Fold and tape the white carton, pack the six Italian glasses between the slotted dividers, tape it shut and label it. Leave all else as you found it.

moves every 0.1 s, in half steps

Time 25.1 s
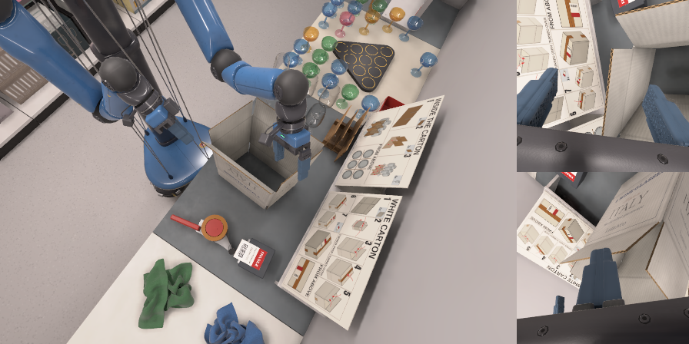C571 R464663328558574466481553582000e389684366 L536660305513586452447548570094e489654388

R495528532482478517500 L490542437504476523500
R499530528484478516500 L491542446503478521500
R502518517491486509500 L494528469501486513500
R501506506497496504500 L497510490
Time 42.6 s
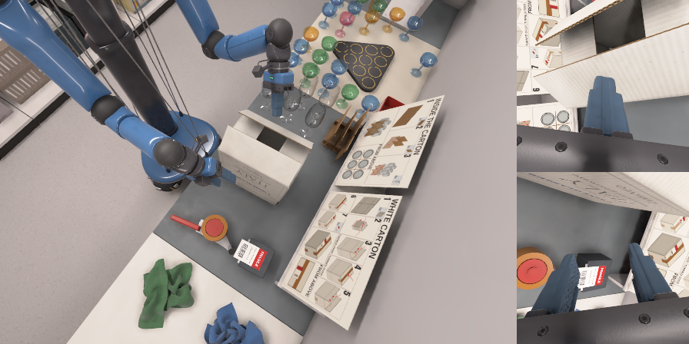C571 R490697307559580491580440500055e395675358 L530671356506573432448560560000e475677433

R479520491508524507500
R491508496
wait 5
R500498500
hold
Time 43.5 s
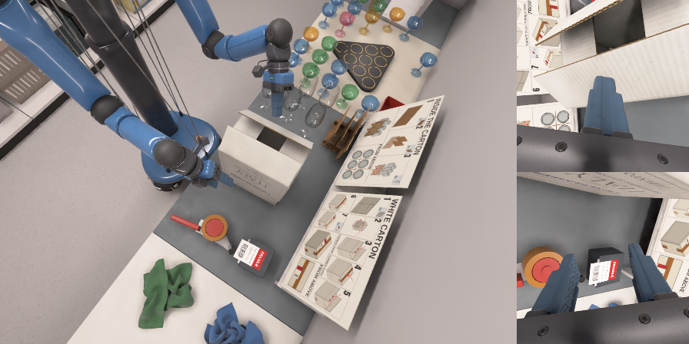C571 R488698306557582489581442493055e395676359 L530671356506573432448560560000e475677433

hold
R485512494506516503500
R473526488512530505500
R469532485513534507500
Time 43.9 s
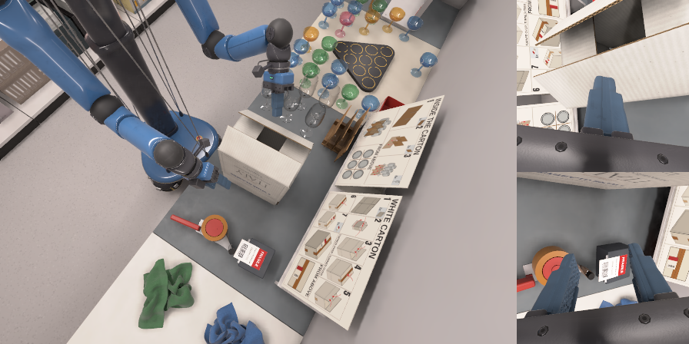C571 R485701304554583486581445481055e394677360 L530671356506573432448560560000e475677433

R467530486513534507500
R465532487513534507500
R465534487512536509500
R464534485512536509500
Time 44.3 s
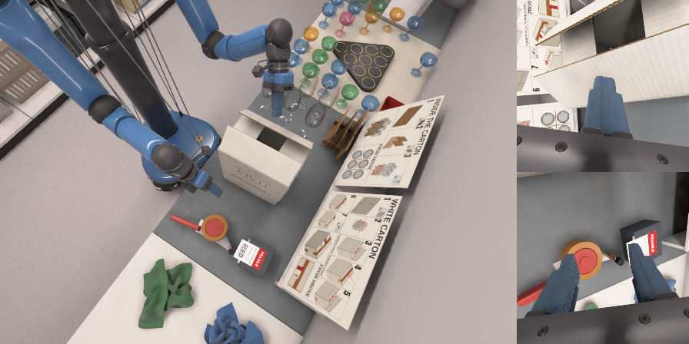C571 R478709301544588481575452454055e392678361 L530671356506573432448560560000e475677433

R463532486513534507500
R461532487513534507500
R462534489511534508500
R461534492511534508500
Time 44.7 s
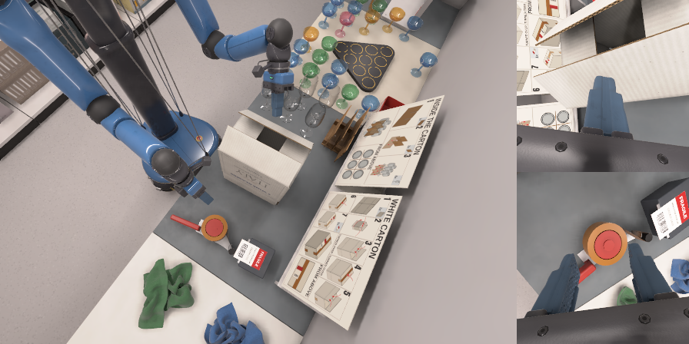C571 R469716298534592479562462432055e390679361 L530671356506573432448560560000e475677433

R459534493511534508500
R458534491511534508500
R458534491512536509500
R458532494512536509500
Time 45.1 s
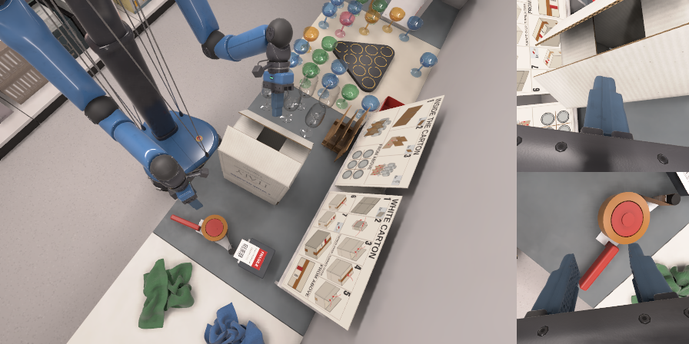C571 R460724296523595480543472414055e388679361 L530671357506573432448560560000e475677433

R459532495511534508500
R457532496511534508500
R455530497509534509500
R456532499510534510500
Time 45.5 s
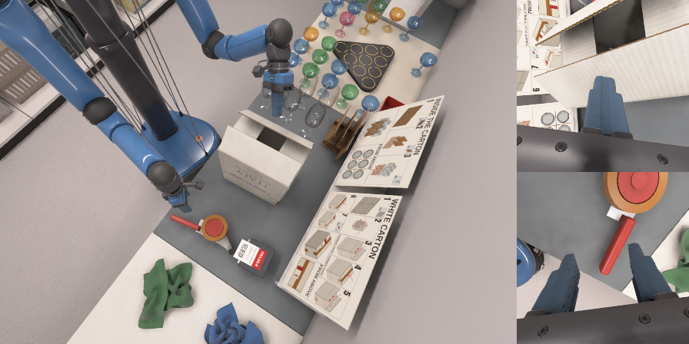C571 R451731295512598484520482404055e386680360 L530671356506573432448560560000e475677433

R457532501512534509500
R455530502509536509500
R454530503510536510500
R455528506510534510500
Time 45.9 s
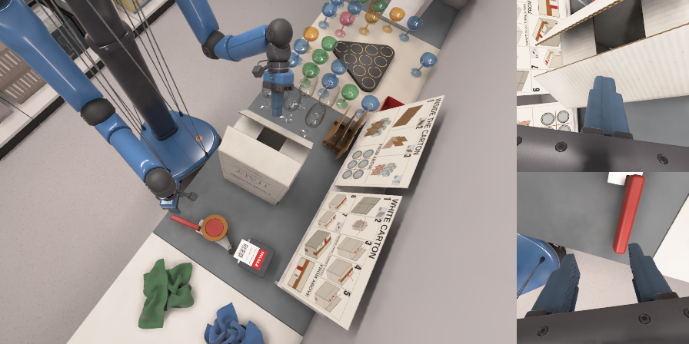C571 R441738295501600491494491401055e385680359 L530671356506573432448560560000e475677433

R456526508510534510500
R455526509510534510500
R456526508510534510500
R455528509510534510500
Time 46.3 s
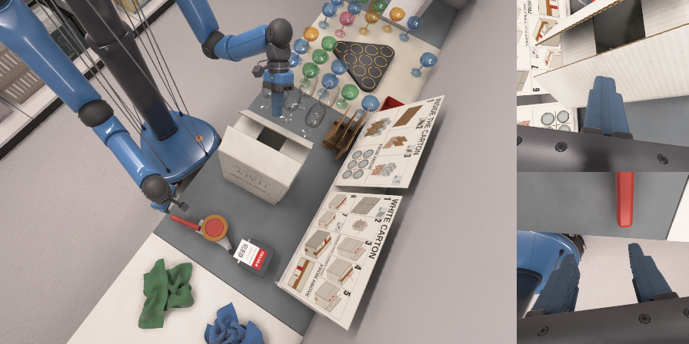C571 R431744297492600499469497405055e384680358 L530671356506573432448560560000e475677433

R459524509510532510500
R476514506506520506500
hold
R498500501
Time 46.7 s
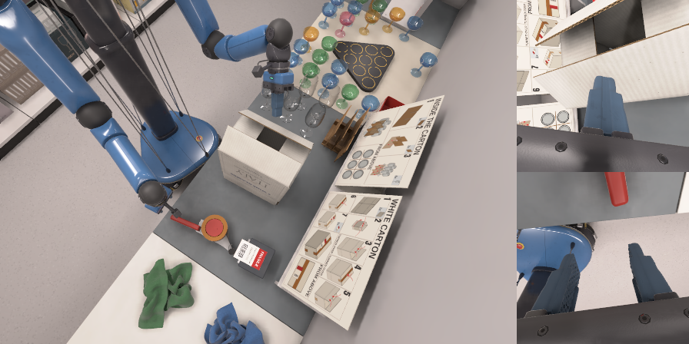C571 R425748298487599506454499411055e383680357 L530671356506573432448560560000e475677433

hold
hold
B502501500
B507501500
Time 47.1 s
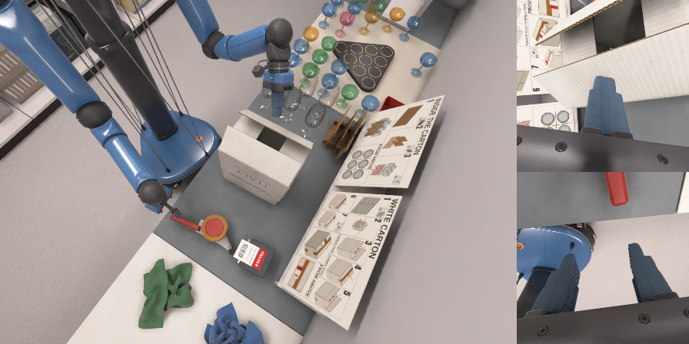C571 R425748298487599505454499411055e383680357 L530671356506573432448561560000e476677433

L502500499 B514502500
B519503500
B524503500
B527503501
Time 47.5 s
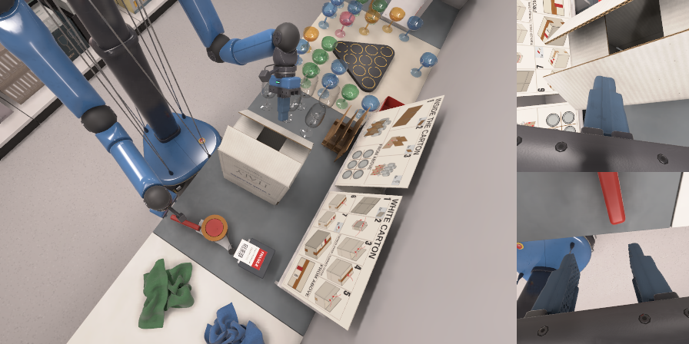C571 R431748293488599505454499411055e389680352 L536671351506573432448561560000e482677428

R502500499 B530504501
B531505500
B531504500
B530504500
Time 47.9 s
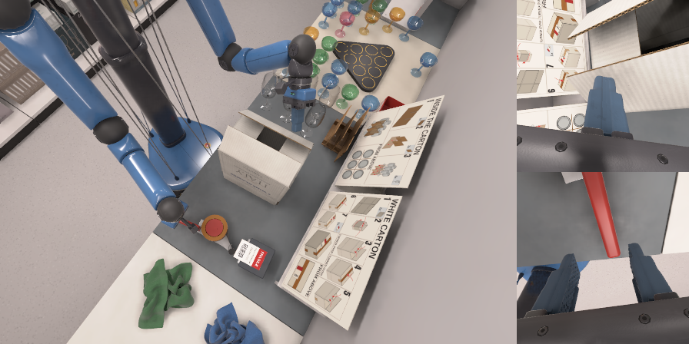C571 R442748284487599505455499411055e400680342 L547671342506573432448560560000e492677419

B529504500
B527504500
B523503500
B518503500
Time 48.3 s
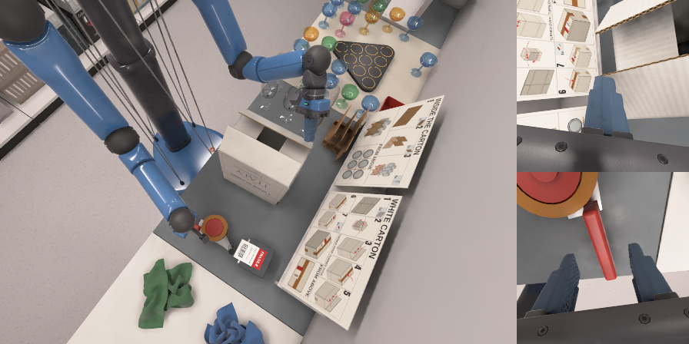C571 R451748276487599506455499411055e409680335 L557672334506573432448560560000e501677411

B513502500
B507501500
hold
hold
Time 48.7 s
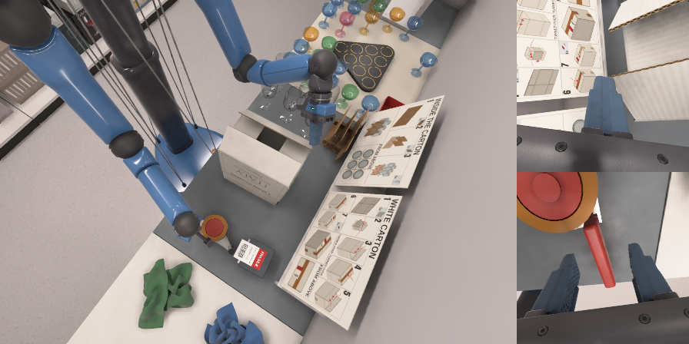C571 R454748274487599506455499411055e412680332 L560671332506573432448560560000e504677409

hold
hold
hold
R499544507500494500500
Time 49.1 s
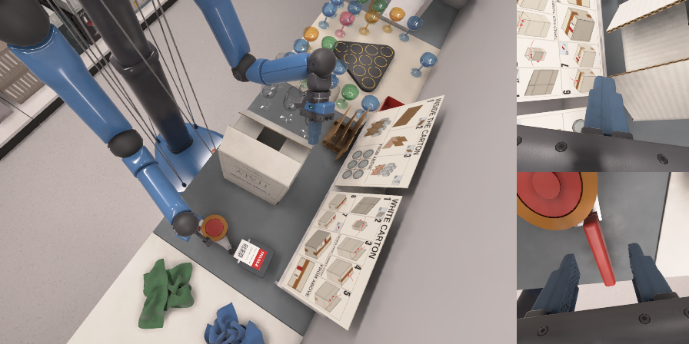C571 R454748274487599505455499411055e411680332 L559671332506573432448561560000e504677409

R496584518502490499500
R494588519502492499500
R495574512500494500500
R498560505
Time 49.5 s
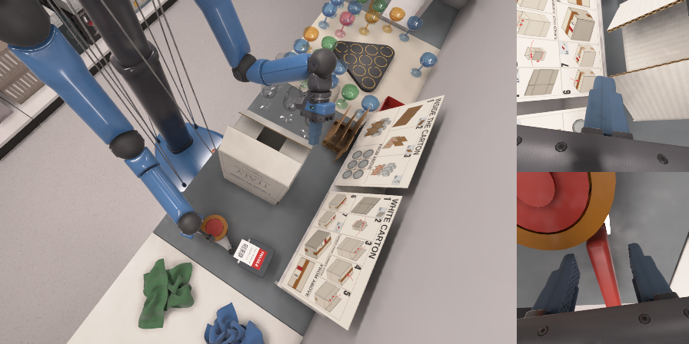C571 R453766277487599506460500408055e413678331 L559671332506573432448560560000e504677409

R501548502
R502528499
hold
hold
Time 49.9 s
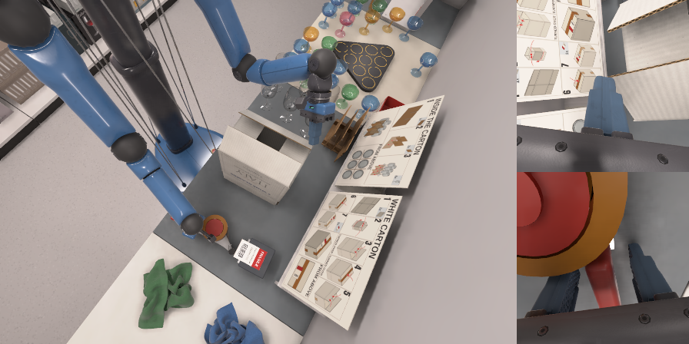C571 R453773277487599506461500408055e416676328 L559671332506573432448560560000e504677409

R498500501500500500460
R498500501500500500460
R500500500500500500460
hold
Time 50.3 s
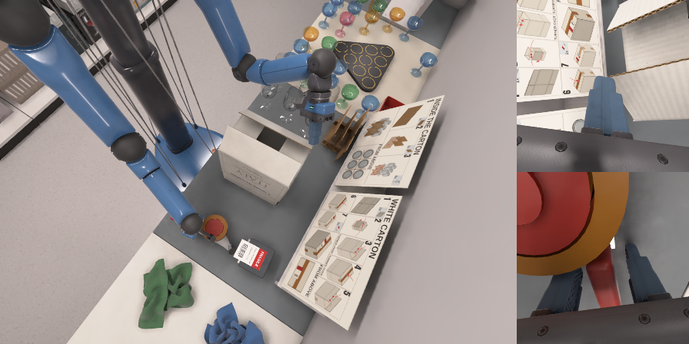C571 R453773277487599506461500408042e416676328 L559671332506573432448560560000e504677409

R500500500500500500460
R498500501500500500473
hold
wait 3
L499498498
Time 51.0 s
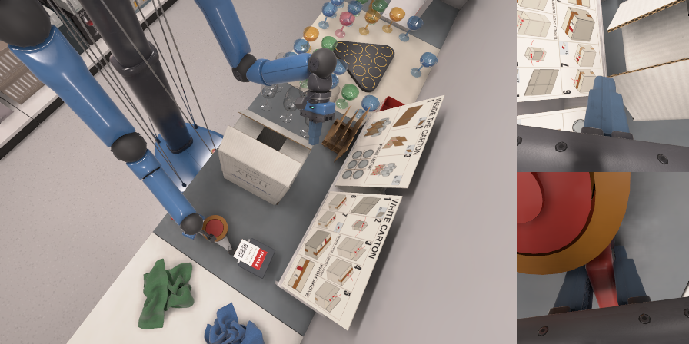C571 R453773277487599506461500408026e416676328 L559671332506573432448560560000e504677409

hold
hold
hold
R500466500 L493492499502510487500
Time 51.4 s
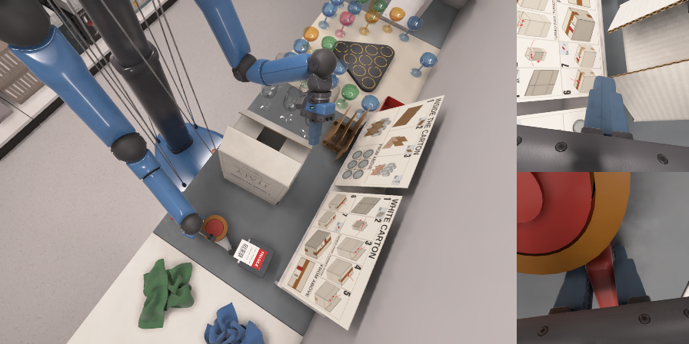C571 R453772278487599506461500408026e416676328 L559671332506573432449561561000e504677408

R500430500 L487486501505520477512
R504412495496498497500 L484484500506522474500
R505410493494494497500 L484484500505522472540
R513418482488484495500 L485486502505522472540
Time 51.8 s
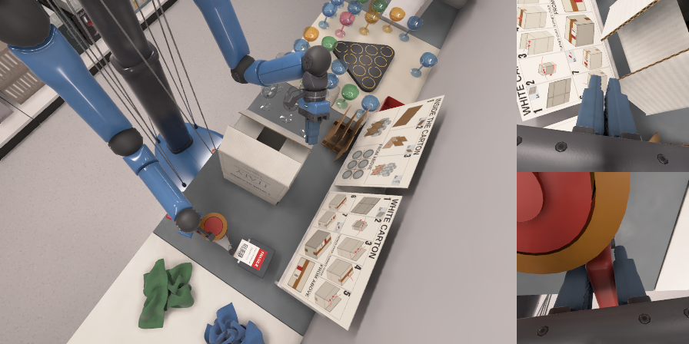C571 R454754276488599502464497407027e411681335 L556668331510574434474566570015e503677407

R523430471483476494500 L482486501506522474540
R529442466479474491500 L481486499506522474540
R528452464479472491500 L480488497506522474540
R526454465479470491500 L477488496506522474538
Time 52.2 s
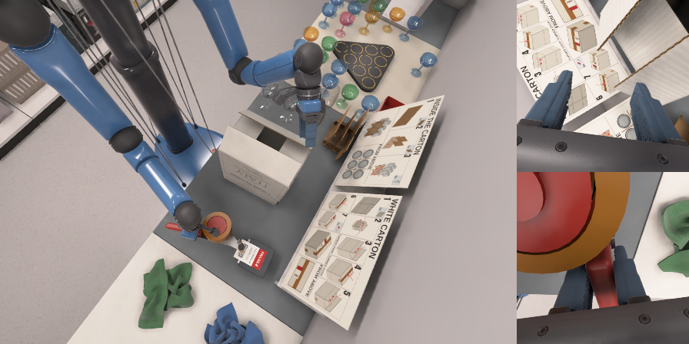C571 R460742269494599485484484403026e410682337 L552665331514575435500565576072e501678406

R527452467478472489500 L476488497506522474500
R527452469476472490500 L474488498505522472500
R527450474477472492500 L471488498507522471500
R527444478478472494500 L468490495508522473500
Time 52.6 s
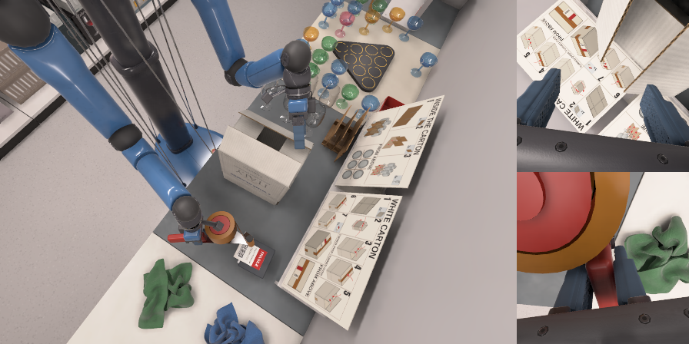C571 R466731262505595468504468406026e409683339 L546663330520575436527558577089e497679405

R527442478478472494500 L465492494506522474500
R528442480477472495500 L459492493506522474500
R528442480477472495500 L454494491508522473500
R525442484478472494500 L447496490508522473500
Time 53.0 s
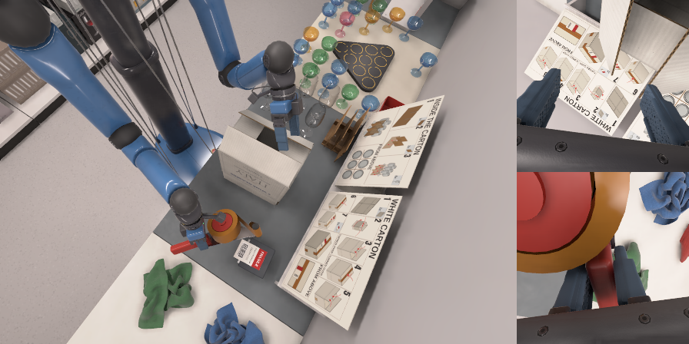C571 R472719257516587454523451416026e408683341 L536662328524574437551546573089e492680404

R525440488478472494500 L441496489508522473500
R526438490477472495500 L436498487509522475500
R526436493475472496500 L430500488509522475500
R527436494476474497500 L425500489507522476500
